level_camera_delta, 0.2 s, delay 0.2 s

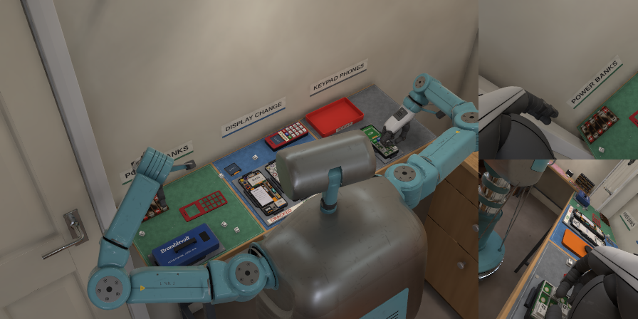R 444 1515 1411, -3 100 -6, -91 -5 -42, 5, tips 18 33 106, 18 61 108, 7 43 73. L -272 1228 1014, 0 100 0, 53 0 -85, 96, tips 15 12 123, 21 -106 124, 4 -106 125. Base. Camera 1551, -3 74 67, 100 4 0

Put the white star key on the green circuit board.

R478494510501534499501t500500500i500499500m500500500 L500500500 B500500500
